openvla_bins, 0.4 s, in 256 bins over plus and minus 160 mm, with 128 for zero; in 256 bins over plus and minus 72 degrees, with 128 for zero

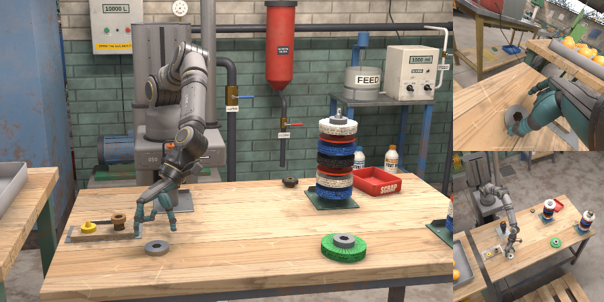R -161 175 1121, 10 99 -5, -96 9 -28, 48, tips 13 -2 105, 13 81 106, 5 37 62. Base. Camera 559, 0 -95 -30

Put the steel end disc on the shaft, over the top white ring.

128 153 137 128 128 128 133 128 131 128 128 125 128 128 128 128 128 128 128
